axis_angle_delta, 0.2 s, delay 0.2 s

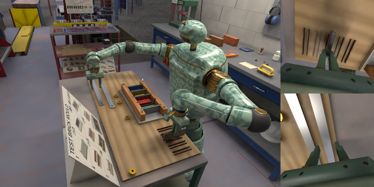R 658 -268 915, 0 -1 -100, 100 0 0, 46. L 378 314 926, 0 0 -100, 0 -100 0, 10. Base. Camera 824 825 1564, -36 -76 -54, -92 39 5

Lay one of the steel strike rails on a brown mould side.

right position: 0.0 -0.1 0.0
left position: 0.5 -4.5 6.7; rotation: -0.01 1.00 0.09 0.2; gripper: 0.7
base: 0.0 0.0 0.0
